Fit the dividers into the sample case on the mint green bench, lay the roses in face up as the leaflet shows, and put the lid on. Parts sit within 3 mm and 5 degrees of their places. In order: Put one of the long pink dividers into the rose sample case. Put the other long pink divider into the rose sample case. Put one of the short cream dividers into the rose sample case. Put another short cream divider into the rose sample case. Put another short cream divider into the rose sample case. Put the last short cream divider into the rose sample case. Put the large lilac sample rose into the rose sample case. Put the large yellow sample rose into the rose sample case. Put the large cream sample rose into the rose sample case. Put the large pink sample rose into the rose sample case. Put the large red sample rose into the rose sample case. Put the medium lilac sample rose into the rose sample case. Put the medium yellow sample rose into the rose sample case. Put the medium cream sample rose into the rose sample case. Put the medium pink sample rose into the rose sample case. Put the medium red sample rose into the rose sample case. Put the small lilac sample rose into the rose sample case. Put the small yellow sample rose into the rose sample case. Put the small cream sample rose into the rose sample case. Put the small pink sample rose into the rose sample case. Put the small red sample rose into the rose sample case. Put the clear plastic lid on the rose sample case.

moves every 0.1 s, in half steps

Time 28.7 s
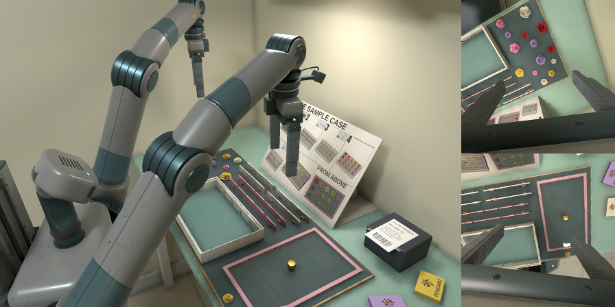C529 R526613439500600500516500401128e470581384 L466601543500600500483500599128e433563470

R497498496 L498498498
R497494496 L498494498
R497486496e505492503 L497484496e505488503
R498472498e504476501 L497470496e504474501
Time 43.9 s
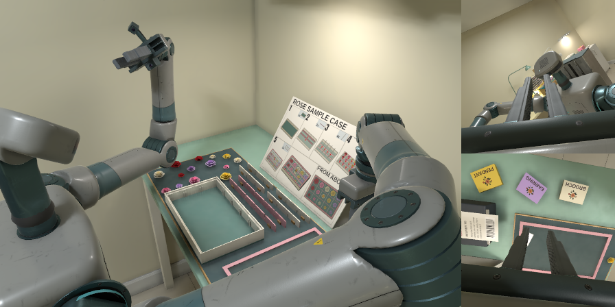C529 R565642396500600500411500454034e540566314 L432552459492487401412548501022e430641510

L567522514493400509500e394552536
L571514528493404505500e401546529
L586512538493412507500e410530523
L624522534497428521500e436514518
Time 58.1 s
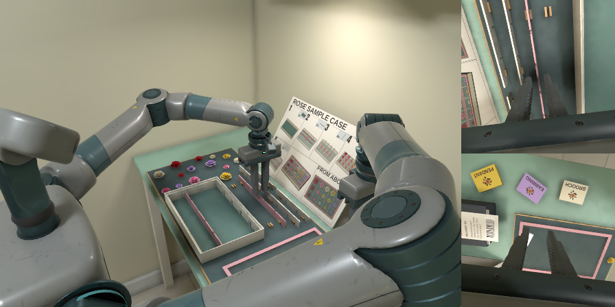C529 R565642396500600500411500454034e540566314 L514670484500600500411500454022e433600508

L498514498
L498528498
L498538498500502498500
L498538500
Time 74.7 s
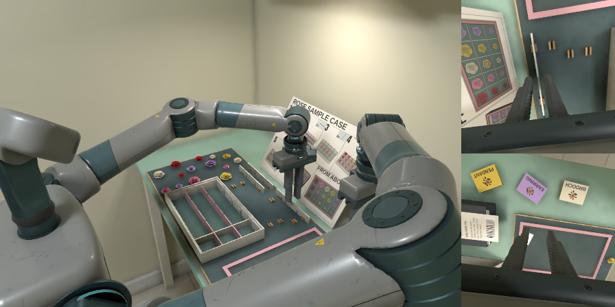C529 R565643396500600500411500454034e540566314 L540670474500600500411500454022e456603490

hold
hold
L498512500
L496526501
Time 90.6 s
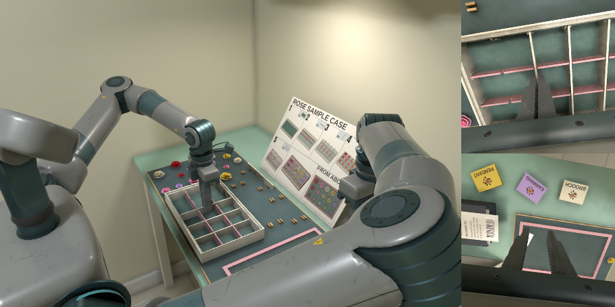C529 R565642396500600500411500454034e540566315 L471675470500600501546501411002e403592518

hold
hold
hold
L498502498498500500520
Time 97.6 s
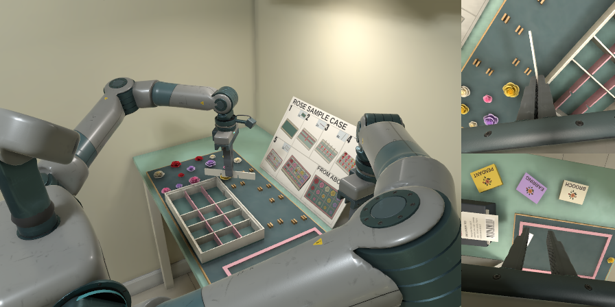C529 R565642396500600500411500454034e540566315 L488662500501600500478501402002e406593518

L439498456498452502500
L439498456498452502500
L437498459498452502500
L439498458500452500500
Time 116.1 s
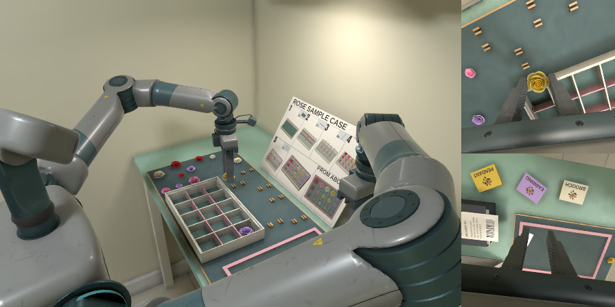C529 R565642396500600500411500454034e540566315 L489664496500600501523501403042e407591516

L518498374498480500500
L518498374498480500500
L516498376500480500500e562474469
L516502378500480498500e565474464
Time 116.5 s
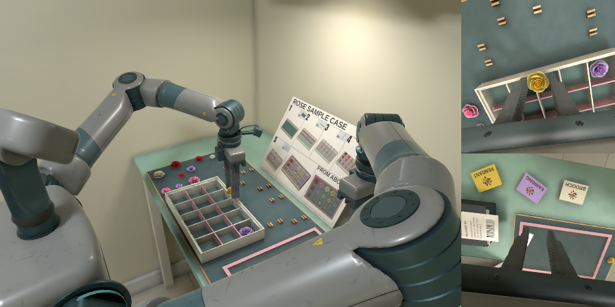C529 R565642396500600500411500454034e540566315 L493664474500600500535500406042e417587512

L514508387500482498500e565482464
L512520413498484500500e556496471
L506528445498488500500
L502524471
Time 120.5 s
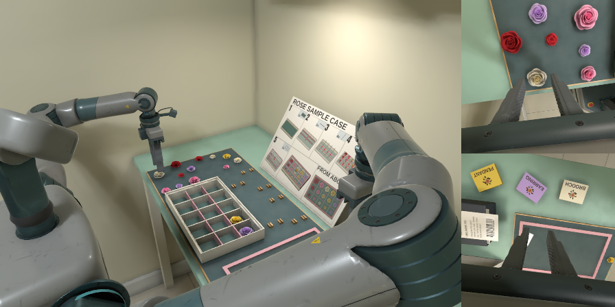C529 R564642397500600500411500454034e540566315 L422671529501600499545499411049e338611516

hold
L500502500502500502500
L500498498
hold
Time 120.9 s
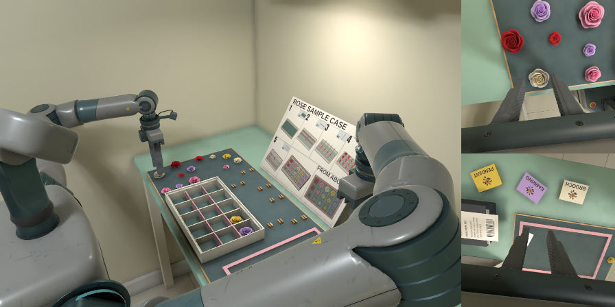C529 R564642396500600500411500454034e540566315 L422672530500600500545500411049e338612516

hold
L497508494
L497520492
L497530492
L497530496
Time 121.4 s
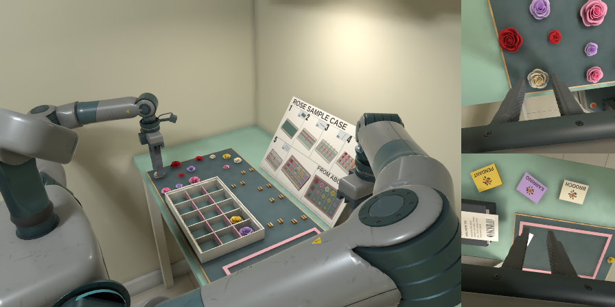C529 R564642396500600500411500454034e540566315 L421675529500600500545500411049e337613516

L500520498
hold
hold
L499496496500498500497
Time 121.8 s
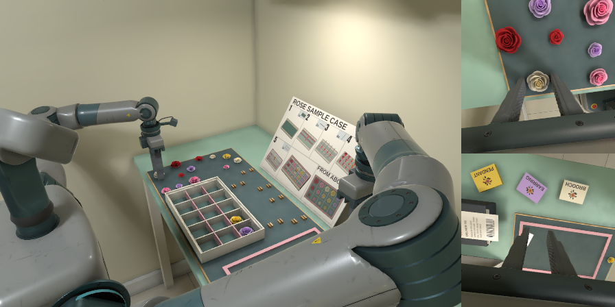C529 R564642397500600500411500454034e540566315 L421678529500600500545500411049e337614516

L499496496500498500496
hold
L500498498500500500497
hold
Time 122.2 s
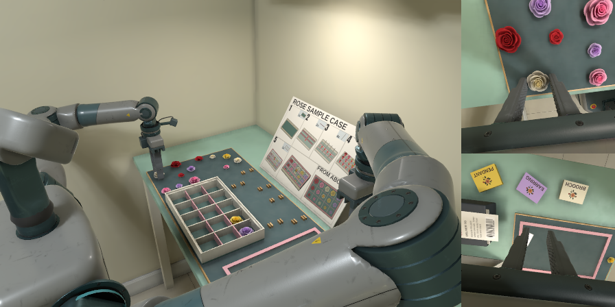C529 R564642396500600500411500454034e540566315 L421678529500600500546500411043e337614516

hold
hold
L500504498
L500508498
L500510498
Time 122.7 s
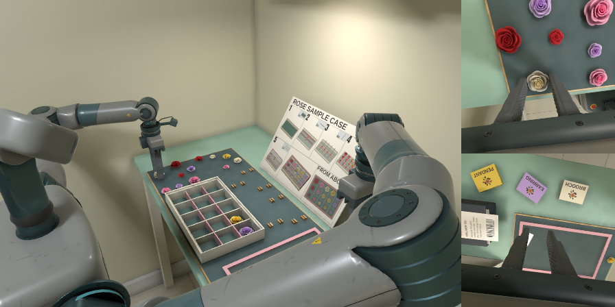C529 R564642396500600500411500454034e540566315 L421678529500600500546500411043e337614516

L500504498500500500496
L498482498500500500509
L499454496
L510426488e515474504
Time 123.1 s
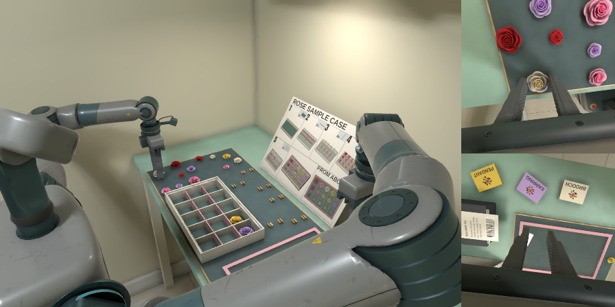C529 R565643397500600500411500454034e540566315 L421676529500600500546500411043e337614516

L526416474e534460509
L554434452e557452516
L577462430e578452521
L595484415e592452523
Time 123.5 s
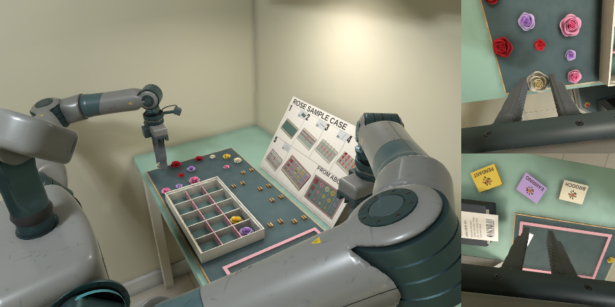C529 R564642396500600500411500454034e540566315 L429665522500600500546500411043e345606518

L600494410e602448519
L602496408
L600496409
L600498409
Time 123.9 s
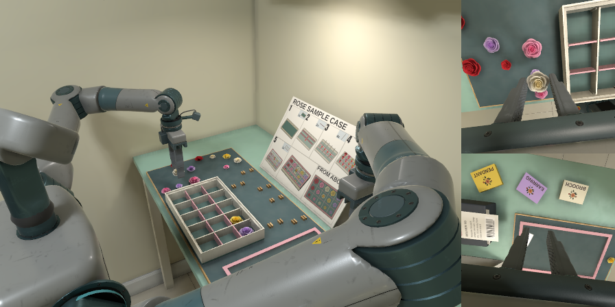C529 R565642396500600500411500454034e540566315 L444664509499600500546501411043e363598521

L602498410
L602498410e627464496
L602498408e629462487
L600498409e629466481
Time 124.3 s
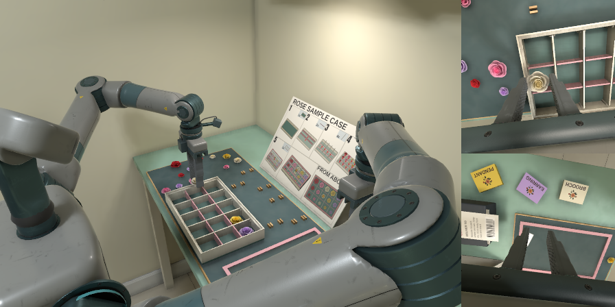C529 R565642396500600500411500454034e540566315 L464664492499600500546501411043e385591520

L600498409500502498500e630472475
L598500411e629478469
L595506415e622486466
L573518435
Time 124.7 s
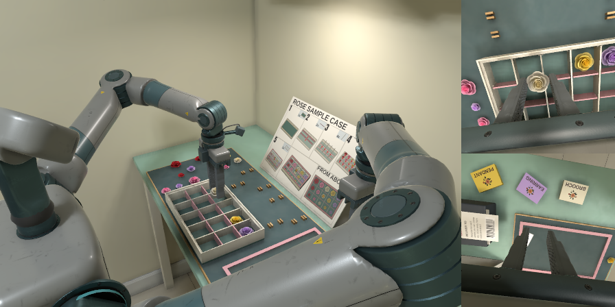C529 R565642396500600500411500454034e540566315 L482665476499600500545501411043e407586515

L548530457
L521526481
L507514493
hold
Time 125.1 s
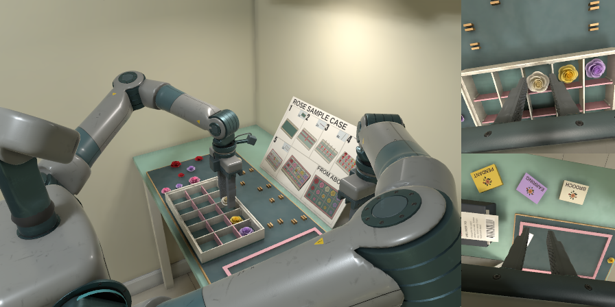C529 R565642396500600500411500454034e540566315 L488669471500600500545500411043e415587513

hold
L498498498
hold
L498502498
L498512498
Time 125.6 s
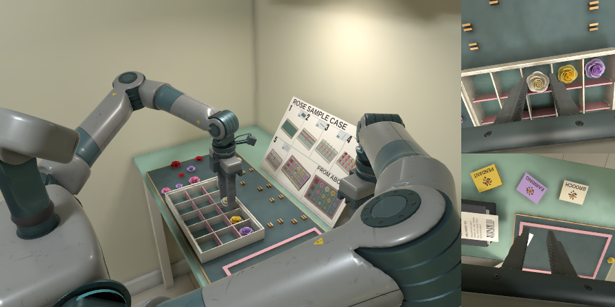C529 R565642396500600500411500454034e540566315 L488669470500600500545500411043e415588513

L498514498
L498510498
hold
hold
L498500500500500500510
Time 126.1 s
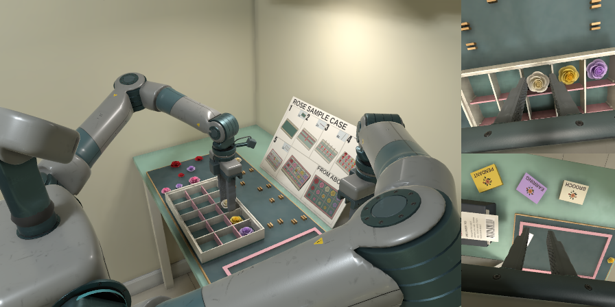C529 R565642396500600500411500454034e540566315 L488671470500600500545500411043e416589513

hold
hold
L500498498
L500490498
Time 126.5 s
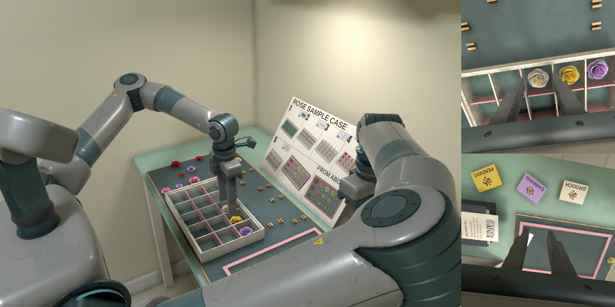C529 R565642396500600500411500454034e540566315 L488671471500600500545500411053e416589513

L500476498
L498472500
L498478500
hold
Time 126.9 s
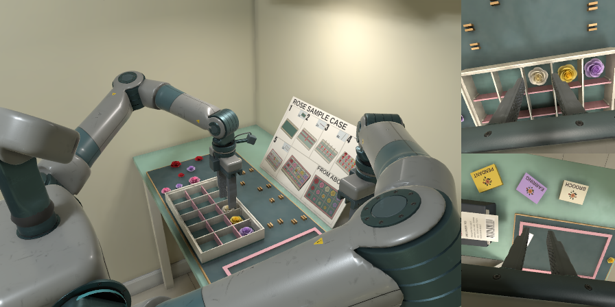C529 R565642396500600500411500454034e540566315 L488668471500600500545500411053e415587513

hold
hold
L505498481507500495460
L510498460517500489460
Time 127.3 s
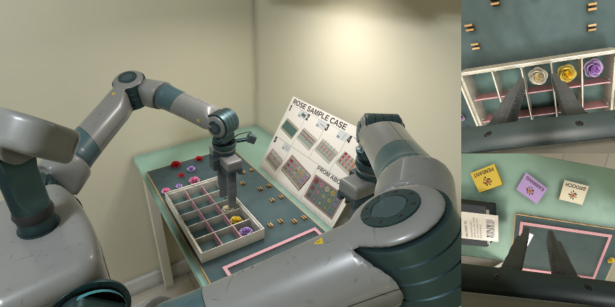C529 R565642396500600500411500454034e540566315 L488668471500600500545500411052e416587512

L519496437528500484462e558458457
L521496426534500481500e572448443
L522500430532500481500
L518508445526500482500
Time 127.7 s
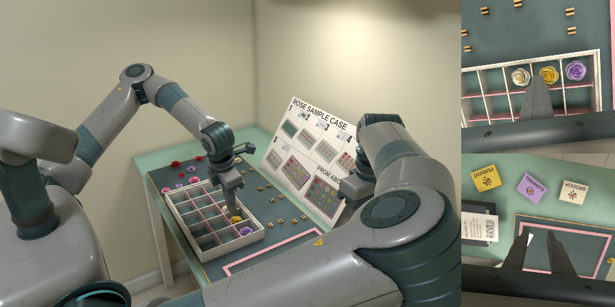C529 R565642396500600500411500454034e540566315 L492667459511598519546512412000e427579504

L509520468
L502528488507500495500
L498528498
L498524500
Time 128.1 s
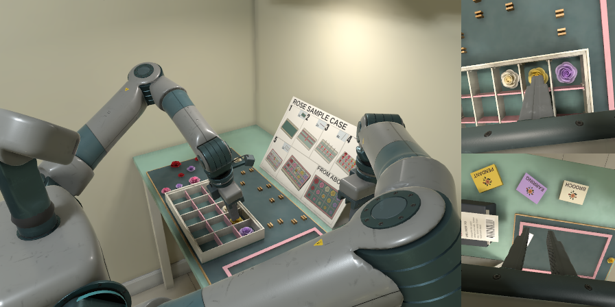C529 R565642396500600500411500454034e540566315 L494671455515596525547516413000e433579500

hold
hold
hold
hold
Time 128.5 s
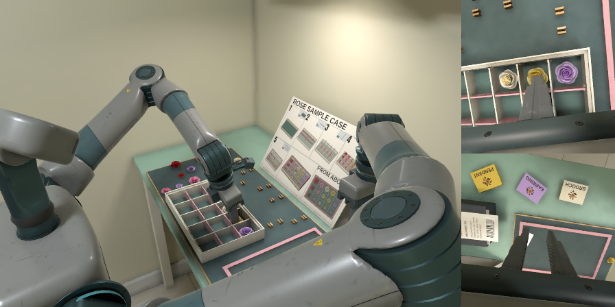C529 R565642396500600500411500454034e540566315 L493673455515595526547516413000e434580500

L501502504
L503502508
hold
hold
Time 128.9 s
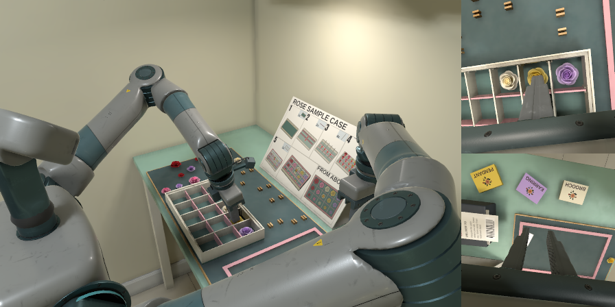C529 R565642396500600500411500454034e540566315 L494673455515596525547516413000e433580500

hold
hold
L499502504
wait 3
L498482502
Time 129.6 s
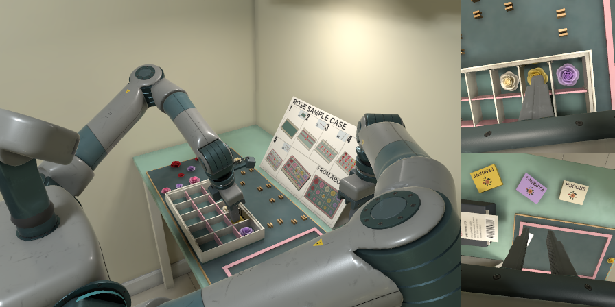C529 R565642396500600500411500454034e540566315 L494673456515596525547516413000e433580500

L495462507
L483450525496500501500e456476515
L468452545492500503500
L452470572491500505500
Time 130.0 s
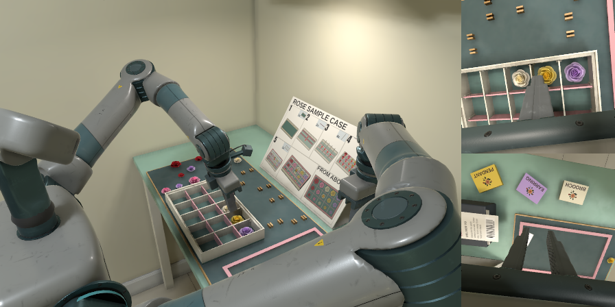C529 R565642396500600500411500454034e540566315 L492667459514596524546515413000e427577503

L443486591489500506500
L436496600489500508500
L434500603489500508540e387536553
L432500603489500508540e389534543
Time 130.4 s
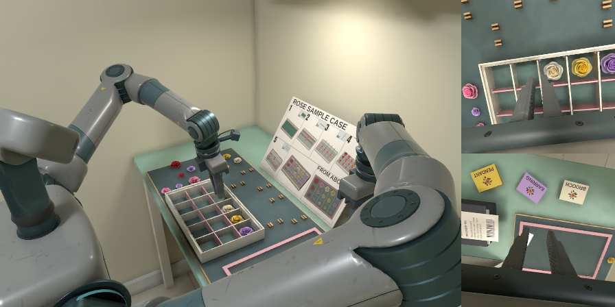C529 R565642396500600500411500454034e540566315 L481665478510598516546510412028e407582513

L432498603489500508537e392534536
L432498603489500508500e397538529
L434498603489500508500e404538524
L434500603489500508500e412540519
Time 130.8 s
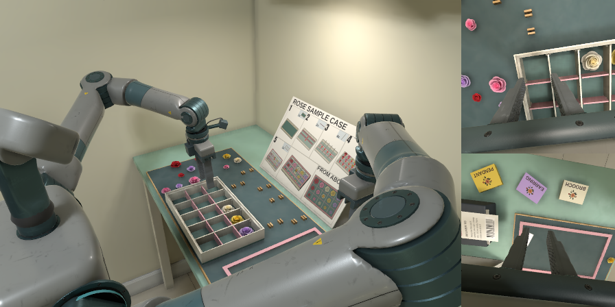C529 R565642396500600500411500454034e540566315 L469665496506599509545505411050e388588519

L434500603489498508500e421536514
L436508598491498507500e431536510
L440516590491500507500e444530506
L457528565493500505500
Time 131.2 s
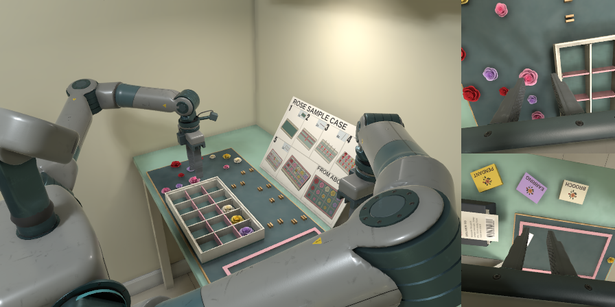C529 R564642396500600500411500454034e540566315 L459667513502600502545501411050e374594521

L473536538495500505500
L488530514
hold
hold
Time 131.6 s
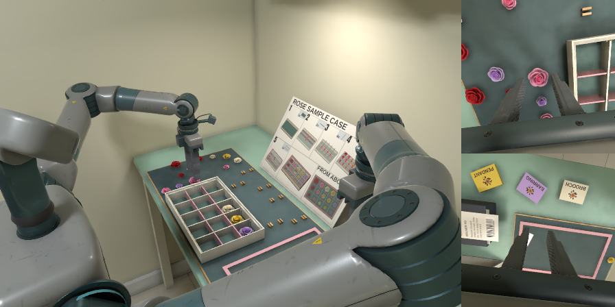C529 R565642396500600500411500454034e540566315 L457672517500600500545500411050e372597522

hold
L500510498500500500500
L500522498
L498530498
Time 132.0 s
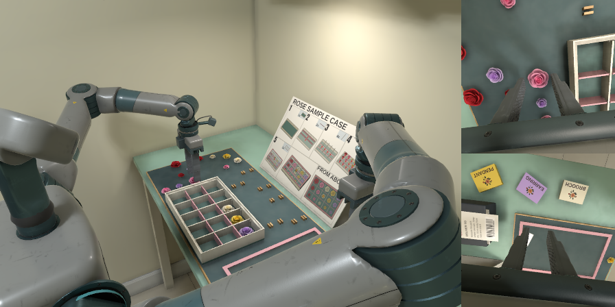C529 R565642396500600500411500454034e540566315 L457674517500600500545500411050e372598522

L497530496
L497520496
hold
hold
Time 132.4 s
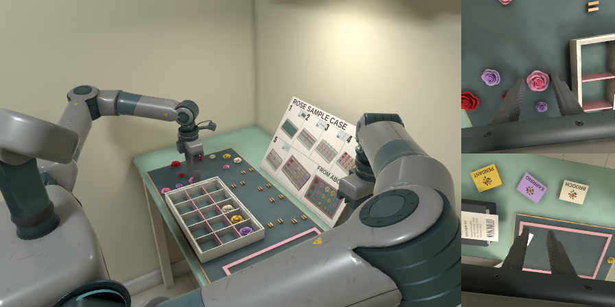C529 R565642396500600500411500454034e540566315 L456678517500600500545500411050e372600522

L500498498500500500497
L500498498500500500496
hold
L500498498500500500497
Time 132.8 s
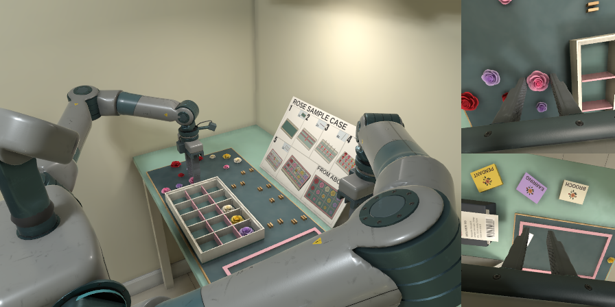C529 R565642396500600500411500454034e540566315 L456678517500600500545500411046e372600522

hold
hold
hold
L500502498
L500508498
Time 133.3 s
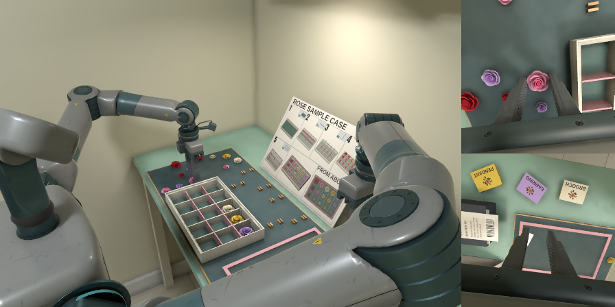C529 R565642396500600500411500454034e540566315 L457678517500600500545500411043e372600522

hold
L498504498
L498484498
L498464498
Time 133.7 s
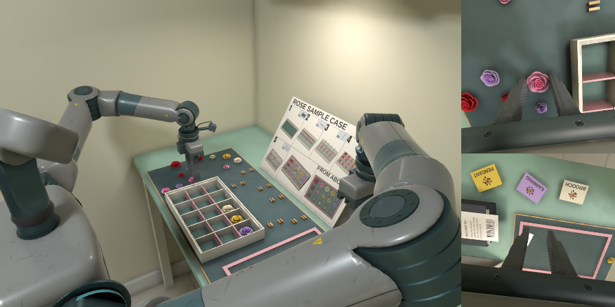C529 R565642396500600500411500454034e540566315 L456678517500600500545500411043e372600522

L500440498
L503428493
L520432471e523462493
L539446446
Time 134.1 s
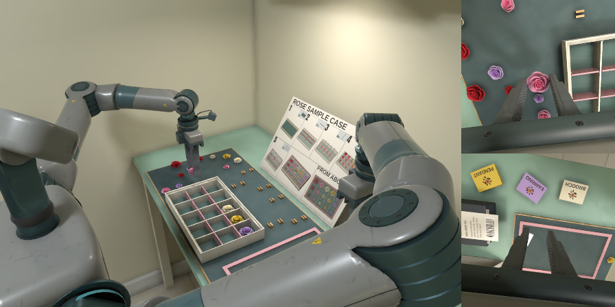C529 R564642396500600500411500454034e540566315 L458667514500600500545500411043e372596521

L557466423
L566484410
L571494405
L571500403e597472484
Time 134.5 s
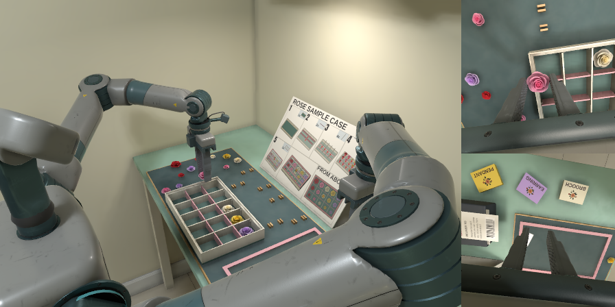C529 R565642396500600500411500454034e540566315 L470664499499600500545500411043e385590520

L569502405
L564506412
L547518434
L530528457
